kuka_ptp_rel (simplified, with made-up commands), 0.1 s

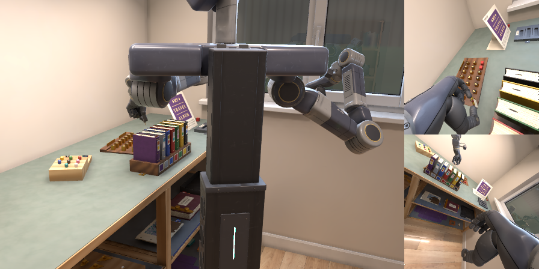R joints 99 63 -43 107 99 -104 -37, 323 -416 290, 14 0 -99, 78 62 11, 50, tips 15 14 124, 21 79 125, 4 79 125, -13 80 122, -27 82 109. L joints -30 94 101 77 -68 -59 -34, 628 241 165, -2 -23 -97, -95 -30 9, 10, tips 17 -29 107, 18 -63 108, 7 -45 63, -10 -43 56, -22 -42 51. Torso joints 632. Base. Camera -1059 224 590, 95 -14 -28, -14 -99 2

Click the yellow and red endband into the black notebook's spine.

R: GRIP(49.9)
L: PTP_REL {A1 -0.74, A2 0.58, A3 -0.21, A4 -0.77, A5 0.78, A6 -1.72, A7 -2.12}
L: GRIP(0.0)
